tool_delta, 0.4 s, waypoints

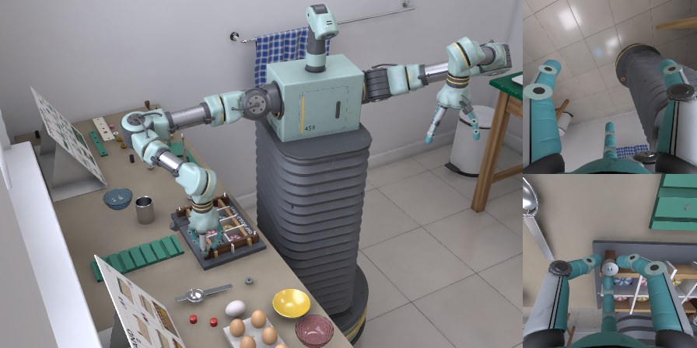R -175 1138 1282, 0 100 0, 2 0 100, 28, tips 0 -23 147, 17 10 146, -22 10 147. L 541 845 1459, 0 100 0, -80 0 -60, 142, tips 0 82 147, 71 -41 147, -71 -41 147. Base. Camera 1200, 0 56 83, 100 1 0

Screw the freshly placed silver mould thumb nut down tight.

R500500500500500381501t500500500i500499500m500501500 L500500500 B500500500
